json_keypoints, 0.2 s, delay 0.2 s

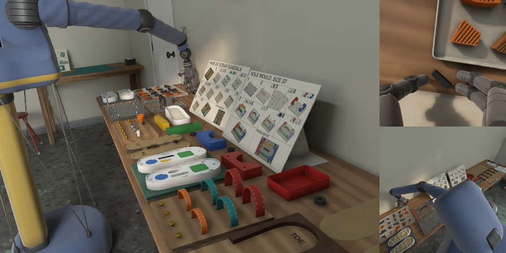R 1013 67 -8, 12 -1 -99, 6 100 0, 58, tips 0 -41 166, 15 39 167, -15 39 167. Base. Camera -34 -1858 474, 43 84 -32, 87 -48 -9
{"arm": {"points": [998.4, 68.4, 110.8, 1010.8, 28.4, -8.2, 1015.8, 105.9, -8.4], "thumb": [0.0, -40.9, 165.8], "index": [15.2, 39.3, 167.3], "middle": [-15.2, 39.2, 167.1]}, "base": [0.0, 0.0, 0.000]}

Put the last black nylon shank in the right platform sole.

{"arm": {"points": [997.6, 68.9, 103.8, 1009.6, 34.5, -15.1, 1013.8, 99.5, -15.6], "thumb": [0.0, -34.9, 158.8], "index": [15.2, 32.0, 160.0], "middle": [-15.2, 31.8, 159.7]}}
